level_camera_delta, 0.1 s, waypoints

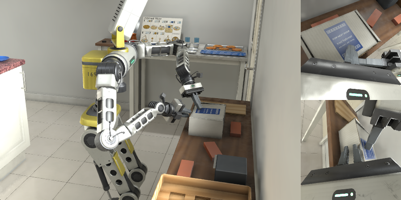R 196 663 1617, 77 34 54, 48 -87 -12, 14. L 251 627 1614, 37 70 -61, -85 0 -52, 0. Base. Camera 732, 1 35 94, 100 -2 0

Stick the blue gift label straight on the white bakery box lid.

R501499500500500500501 L497502501501500501500 B500500500
